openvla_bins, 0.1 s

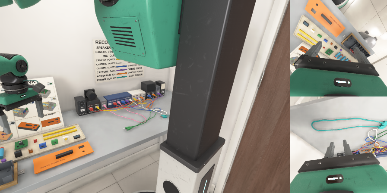R 321 31 1143, -33 63 70, -82 18 -55, 30. L -439 92 589, -6 92 38, -36 34 -87, 110. Base. Camera 548, 5 -92 -39

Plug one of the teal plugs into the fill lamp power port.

120 128 125 129 115 123 69 128 128 128 128 128 128 255 128 128 128
